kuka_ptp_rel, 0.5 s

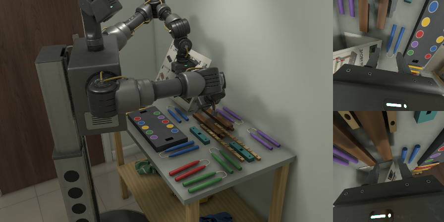R joints 89 -10 -118 65 -26 26 73, 511 198 70, -19 60 -78, -96 -29 0, 50. L joints 117 41 -118 125 -71 11 -82, 440 279 181, 0 0 -100, -96 -29 0, 46. Torso joints 723. Base. Camera 128 -1279 904, 12 87 -48, 99 -16 -4

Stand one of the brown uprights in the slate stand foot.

R: PTP_REL {A1 -1.04, A2 -0.33, A3 -0.46, A4 -1.21, A5 0.24, A6 0.16, A7 -0.76}
L: PTP_REL {A1 -0.01, A2 -0.05, A3 0.01, A4 -0.05, A5 -0.01, A6 0.02, A7 0.00}
